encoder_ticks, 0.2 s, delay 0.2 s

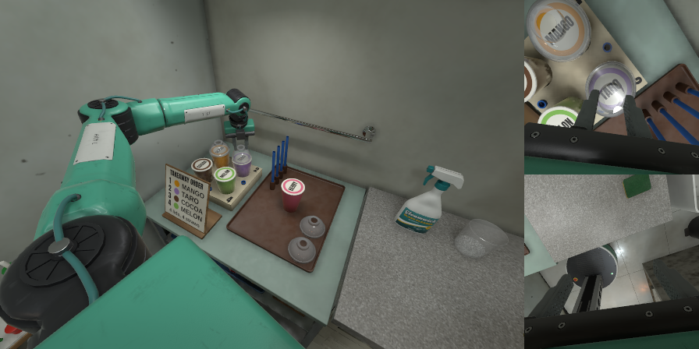R joints -23 133 36 112 -52 81 -140, 489 -307 450, 0 0 -100, 0 -100 0, 110. L joints 88 70 -96 81 -98 77 -116, 618 592 190, 11 13 -99, 77 -64 1, 34. Torso joints 744. Base. Head 40 42. Camera 119 55 692, 57 48 -67, 64 -77 0
1788,3563,2452,3318,1461,2964,459,110,3049,2842,960,2975,929,2929,726,34,744,0,0,2048,2504,2526

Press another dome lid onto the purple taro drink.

1787,3564,2452,3318,1461,2964,459,110,3038,2839,957,2970,927,2917,726,49,744,0,0,2048,2504,2526
